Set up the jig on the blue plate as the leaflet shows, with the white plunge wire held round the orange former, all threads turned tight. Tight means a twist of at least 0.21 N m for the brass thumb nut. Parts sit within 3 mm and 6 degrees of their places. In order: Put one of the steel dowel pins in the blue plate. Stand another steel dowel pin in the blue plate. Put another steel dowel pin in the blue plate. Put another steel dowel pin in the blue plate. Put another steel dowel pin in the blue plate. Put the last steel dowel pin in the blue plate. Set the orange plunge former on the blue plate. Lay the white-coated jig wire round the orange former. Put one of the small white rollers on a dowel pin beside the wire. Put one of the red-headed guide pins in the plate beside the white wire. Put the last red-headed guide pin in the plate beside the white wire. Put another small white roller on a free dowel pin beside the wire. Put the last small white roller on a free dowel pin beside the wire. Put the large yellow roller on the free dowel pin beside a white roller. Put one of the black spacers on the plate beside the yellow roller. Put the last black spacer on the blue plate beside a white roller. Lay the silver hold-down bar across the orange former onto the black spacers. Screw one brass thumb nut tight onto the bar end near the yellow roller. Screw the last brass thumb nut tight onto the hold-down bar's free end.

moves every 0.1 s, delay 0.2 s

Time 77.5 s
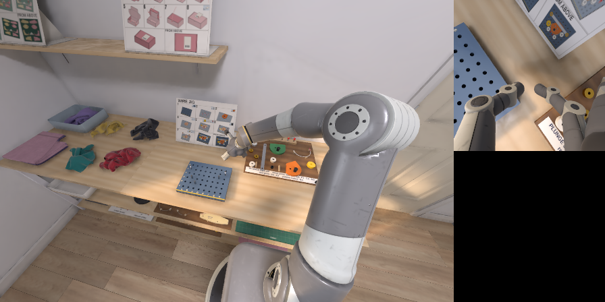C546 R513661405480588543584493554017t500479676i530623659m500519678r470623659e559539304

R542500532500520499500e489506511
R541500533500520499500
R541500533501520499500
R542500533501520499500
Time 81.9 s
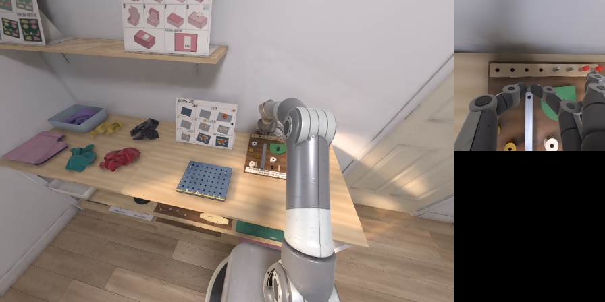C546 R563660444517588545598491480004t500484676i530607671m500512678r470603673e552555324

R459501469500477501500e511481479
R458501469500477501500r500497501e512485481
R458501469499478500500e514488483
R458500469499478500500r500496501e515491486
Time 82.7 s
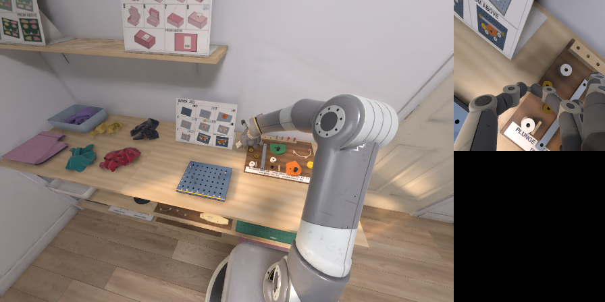C546 R524661415485588545588491547004t500484676i530608670m500512678r470594676e561542308

R458501470499477501500
R458501470499478501500
R458501471499478501500
R457501470499477501500
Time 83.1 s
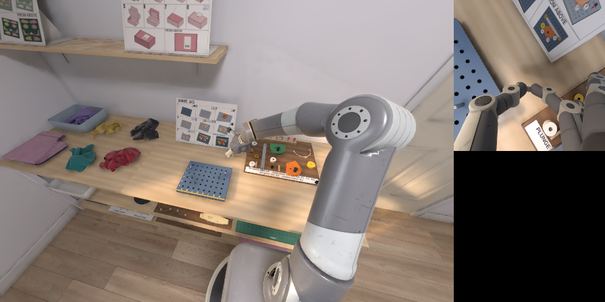C546 R505661401470588537567491574004t500484676i530608670m500512678r470594676e566542307

R458501471499477501500e513512510
R458501470499477501500e511513513
R458502471499478501500e506514514
R460504472500479501500e502515516
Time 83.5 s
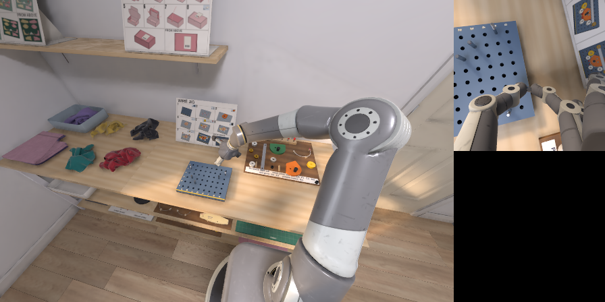C546 R486661388459588524537492593004t500484676i530608670m500512678r470594676e570546310

R464508475500481500500e499516518
R474515482499486500500e496515518
R484520489499492501500e496514516
R493513495500496501500e499509509
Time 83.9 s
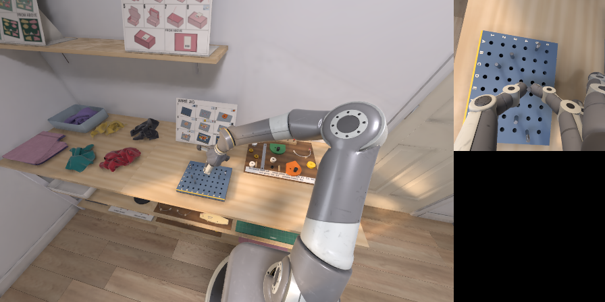C546 R471665377454588512510492599004t500484676i530608670m500512678r470594676e569552318

R499504498500499500500e501503503
hold
hold
R501501501
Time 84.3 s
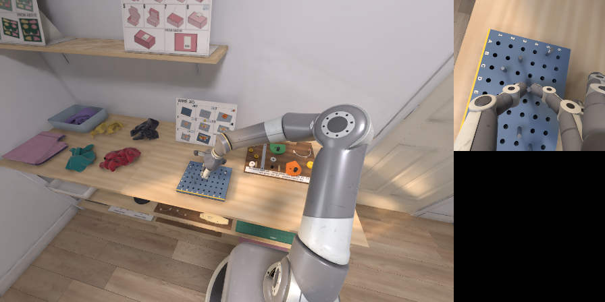C546 R469669375454588510506492599004t500484676i530608670m500512678r470594676e569554320

R501502502
R500502501
hold
R500500500
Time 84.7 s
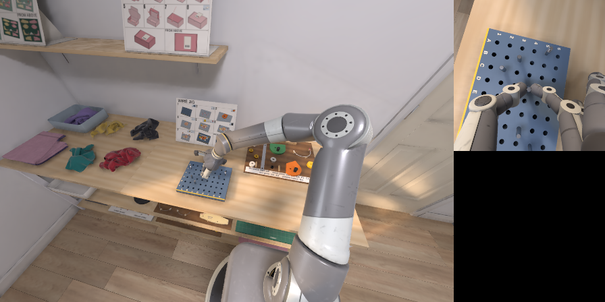C546 R469670376454588510507492599004t500484676i530608670m500512678r470594676e569555320

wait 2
R500500500
R500501500
R500502500
R500502500
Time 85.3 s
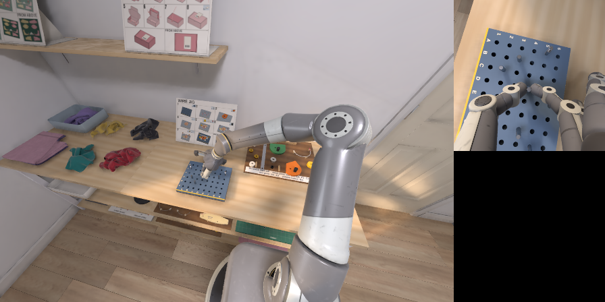C546 R469670376454588510507492599004t500484676i530608670m500512678r470594676e568555321

R500505500
R500508500
R500509500t500510496m500487495
R500508500
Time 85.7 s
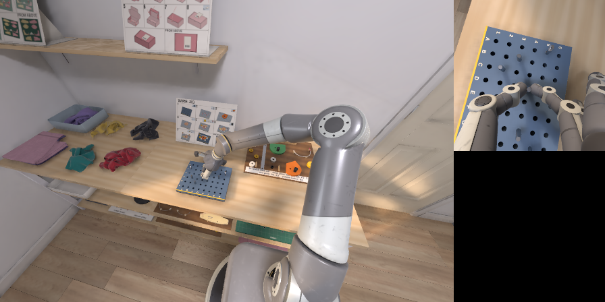C546 R469672376454588510507492599004t500484676i530608670m500512678r470594676e568556322

R500505500
hold
hold
Rt500507497m500490496
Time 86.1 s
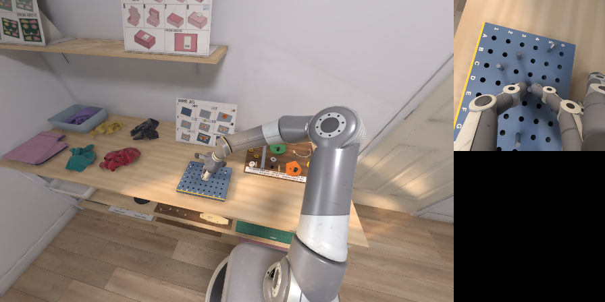C546 R469675376454588510507492599004t500484675i530608670m500512678r470594676e567557323

Rt500502499m500496499
Rt500499500m500501500
Rt500498500m500502500
Rt500497500m500503500
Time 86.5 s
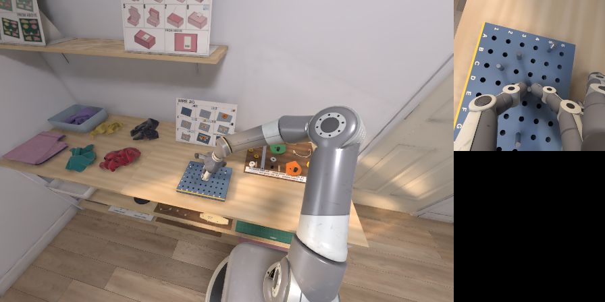C546 R469675376454588510507492599006t500483676i530608670m500513679r470594676e567557323

Rt500496500m500504500
Ri500501499m500504500r500502499
Rt500499500i500507495m500503500r500513494
Rt500499500i500511492r500520489
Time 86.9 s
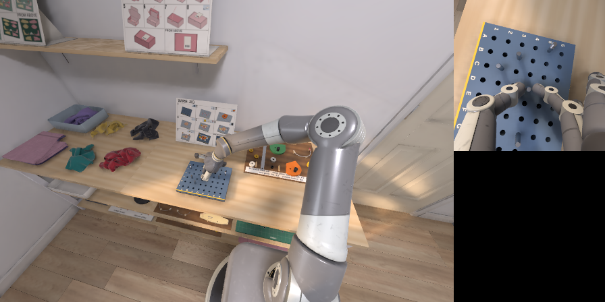C546 R469675376454588510507492599015t500479676i530607671m500517679r470595675e567557323

Ri500509493
Ri500506495r500515490
Ri500505496r500511492
R500498500i500507494r500509493
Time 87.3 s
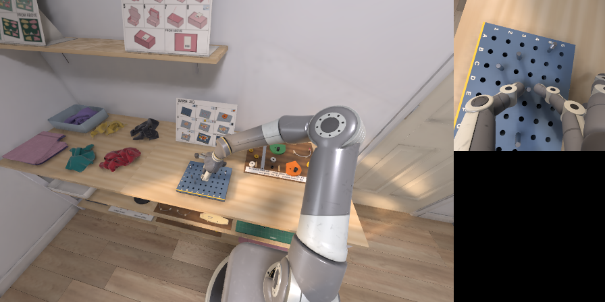C546 R469675376454588510507492599016t500479676i530614666m500518679r470617663e567557323

R501486500i500506495
R503474501500501500500i500505496r500503497
R512471507500505500500i500508493
R522475514500510500500i500505496
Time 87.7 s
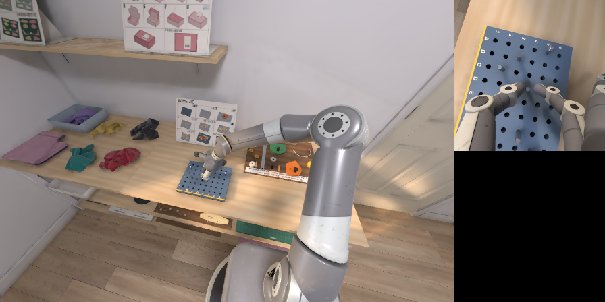C546 R469669376454588510507492599016t500479676i530619662m500518679r470623658e568554320

R532484520500515500500i500503497
R538492524500519500500
R541498526500520500500
R542500527500520500500
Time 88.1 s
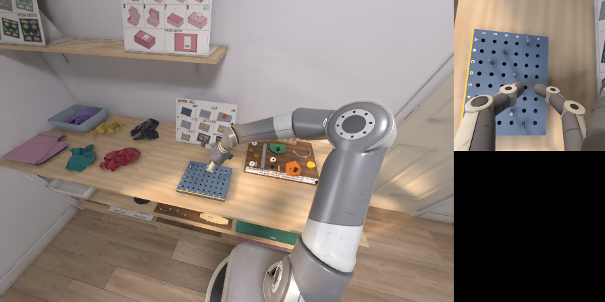C546 R485661386458588522533492594016t500479676i530624657m500518679r470624657e571547311

R543500527500521500500
R543500527500521500500e498493492
R543500527500521500500e496495494
R543500527500521499500e492495496
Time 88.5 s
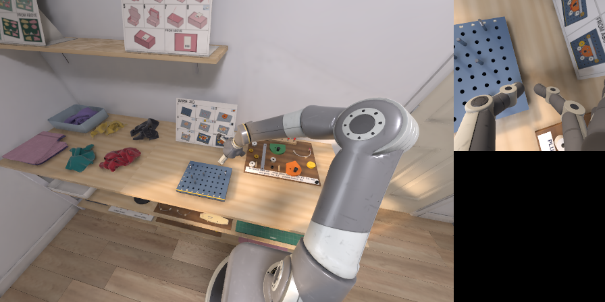C546 R502661397465588532557493582016t500479676i530625657m500519679r470624657e571544307

R542499528501521499500
R542499528501521499500
R542500527501521499500
R541500527500521500500
